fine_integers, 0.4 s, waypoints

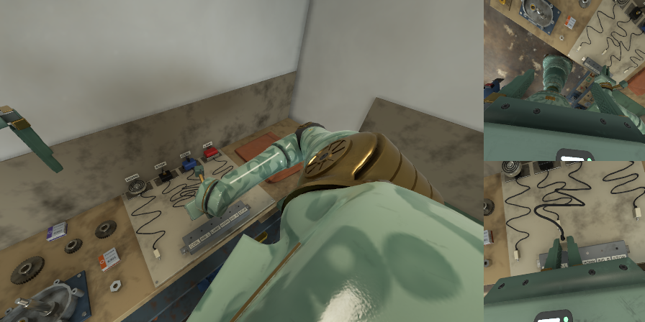R 372 -288 126, 53 -18 -83, -31 -95 1, 13. L 409 -24 462, 0 0 -100, 0 -100 0, 110. Base. Camera 73 -70 649, 39 -61 -69, -84 -54 0
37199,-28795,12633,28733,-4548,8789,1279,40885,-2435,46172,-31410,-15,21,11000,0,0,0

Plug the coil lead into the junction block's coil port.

35973,-23474,10067,25559,-4347,14525,21,40882,-2441,46169,-31413,-14,8,11000,9,10,1
